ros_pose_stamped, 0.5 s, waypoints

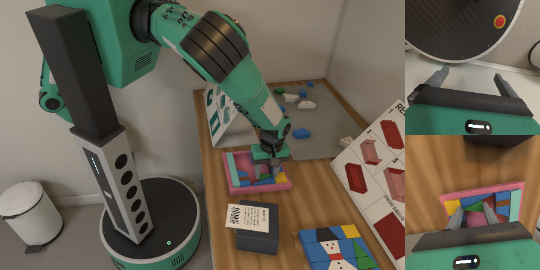R 49 -624 908, -1 0 -100, -63 78 1, 49. L 84 241 467, -1 0 -100, -64 76 0, 110. Base. Camera -564 -813 1593, 63 45 -63, 55 -83 -5
right_pose: {position: {x: 0.0493, y: -0.6237, z: 0.9082}, orientation: {x: 0.333, y: -0.943, z: -0.003, w: 0.004}}
right_gripper: {position: 0.0492}
left_pose: {position: {x: 0.0844, y: 0.2410, z: 0.4674}, orientation: {x: 0.343, y: -0.939, z: 0.000, w: 0.004}}
left_gripper: {position: 0.1100}
base: {forward: 0.0000, left: 0.0000, turn_left: 0.000}

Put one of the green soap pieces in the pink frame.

right_pose: {position: {x: 0.0491, y: -0.6245, z: 0.9063}, orientation: {x: 0.333, y: -0.943, z: -0.004, w: 0.003}}
right_gripper: {position: 0.0592}
left_pose: {position: {x: 0.0844, y: 0.2412, z: 0.4673}, orientation: {x: 0.343, y: -0.939, z: 0.000, w: 0.005}}
